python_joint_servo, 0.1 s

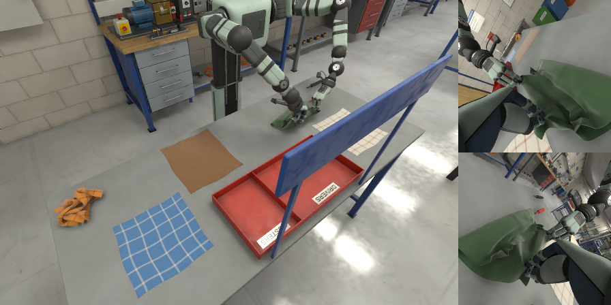R joints 101 13 36 78 1 -30 -105, 517 -26 70, 9 0 -100, -16 99 -1, 0, tips 11 35 105, 19 45 106, 2 45 106, -11 38 102. L joints 105 33 34 93 4 -19 -108, 498 134 67, 9 1 -100, -9 100 0, 0, tips 12 -34 104, 18 -40 105, 5 -42 105, -11 -39 102. Torso joints 836. Base. Camera 1059 -794 770, -57 39 -72, 58 82 -1
right.servo_j([1.762, 0.221, 0.626, 1.360, 0.018, -0.518, -1.826])
right.gripper.move(0.000)
right.move_thumb(0.011, 0.035, 0.105)
right.move_index(0.019, 0.045, 0.106)
right.move_middle(0.002, 0.045, 0.106)
right.move_ring(-0.011, 0.038, 0.102)
left.servo_j([1.824, 0.572, 0.599, 1.625, 0.078, -0.340, -1.885])
left.gripper.move(0.000)
left.move_thumb(0.012, -0.034, 0.104)
left.move_index(0.018, -0.040, 0.105)
left.move_middle(0.005, -0.042, 0.105)
left.move_ring(-0.011, -0.039, 0.102)
torso.move(0.836)
base.move(0.000, 0.000, 0.000)

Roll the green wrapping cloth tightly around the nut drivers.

right.servo_j([1.784, 0.232, 0.624, 1.416, 0.016, -0.472, -1.832])
right.move_thumb(0.017, 0.065, 0.089)
right.move_index(0.016, 0.026, 0.097)
right.move_middle(0.004, 0.035, 0.101)
right.move_ring(-0.011, 0.039, 0.102)
left.servo_j([1.854, 0.599, 0.592, 1.697, 0.083, -0.273, -1.879])
left.move_thumb(0.016, -0.060, 0.090)
left.move_index(0.015, -0.022, 0.096)
left.move_middle(0.004, -0.032, 0.100)
